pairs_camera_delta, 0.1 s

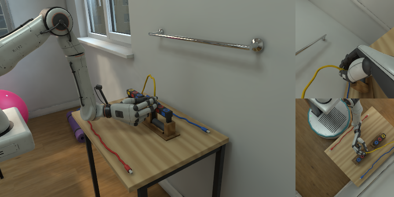R 21 11 1031, 85 -28 44, 52 32 -79, 7, tips 24 53 176, 36 80 179, 13 82 179, -14 61 79, -31 59 72. Base. Camera 550, -4 -92 -39

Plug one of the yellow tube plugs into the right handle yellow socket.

position x=+0 y=+1 z=-1 rotation rx=-0.5 ry=-0.4 rz=+1.1 grip=-7 thumb thumb_x=-2 thumb_y=+5 thumb_z=-3 index index_x=-1 index_y=+1 index_z=-3 middle middle_x=-3 middle_y=-2 middle_z=-4 ring ring_x=+0 ring_y=-2 ring_z=+4 little little_x=+1 little_y=-2 little_z=+3 | base forward=+0 left=+0 turn_left=+0.0
